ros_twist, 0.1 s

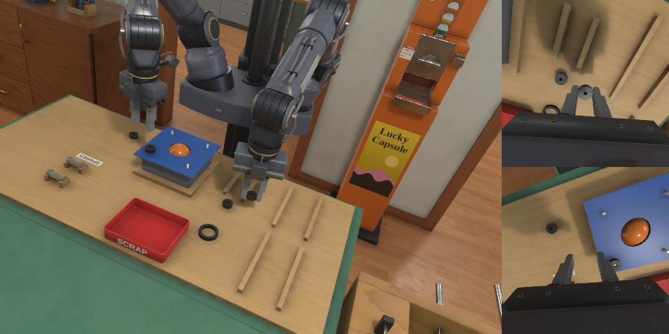R 508 -203 119, 0 0 -100, 39 92 0, 40. L 613 105 71, -1 0 -100, -8 100 0, 24. Base. Camera 1283 116 634, -81 -3 -59, -17 97 18

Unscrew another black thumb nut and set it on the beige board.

right_twist: {linear: {x: 0.046, y: 0.032, z: -0.001}, angular: {x: 0.00, y: -0.03, z: -1.89}}
right_gripper: {position: 0.040}
left_twist: {linear: {x: 0.002, y: 0.009, z: -0.115}, angular: {x: 0.00, y: 0.01, z: -0.15}}
left_gripper: {position: 0.000}
cmd_vel: {linear: {x: 0.000, y: 0.000}, angular: {z: 0.00}}
